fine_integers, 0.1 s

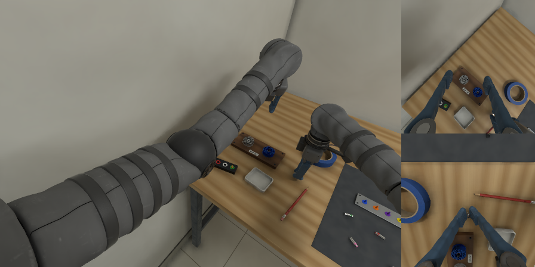R 660 -156 28, 0 0 -100, -98 19 0, 7. L 771 37 196, 43 10 -90, 22 -97 0, 80. Camera 119 35 639, 69 23 -68, 33 -94 1
66030,-15571,2776,20044,-24181,-6,712,77118,3660,19556,-29945,-3396,-6958,8037

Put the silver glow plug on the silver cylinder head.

66030,-15572,3376,20064,-24162,-1,470,77120,3660,19555,-29944,-3395,-6958,8036
